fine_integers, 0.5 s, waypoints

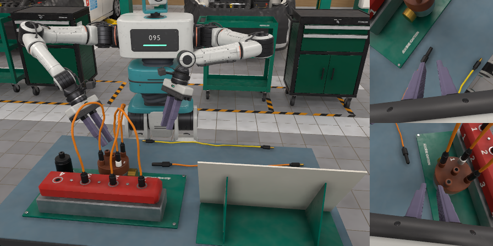R 517 -155 137, 25 54 -81, 91 -42 0, 25. L 438 62 161, 23 -28 -93, -78 -63 0, 26. Base. Camera 1578 148 759, -89 -1 -46, -1 100 -1
51661,-15523,13719,-22761,-14617,-7472,2528,43778,6228,16125,26538,-12717,5027,2566,0,0,0

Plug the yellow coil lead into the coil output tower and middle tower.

41337,-9688,11722,-23952,-17667,-3048,2528,39429,25810,13149,25807,-18142,-181,2566,10,-1,-1
